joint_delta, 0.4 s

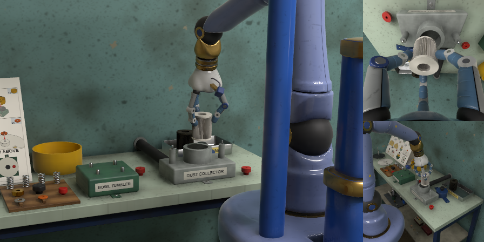R joints 4 -1 23 120 -10 49 -37, 434 95 169, 25 -6 -97, 47 88 7, 50, tips 0 -31 146, 29 17 146, -30 17 146. Torso joints 441. Base. Camera -1069 747 521, 91 -36 -22, -36 -93 1

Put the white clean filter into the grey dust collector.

R490508509505494490522485t500514495i481489492m518489493 B500500500
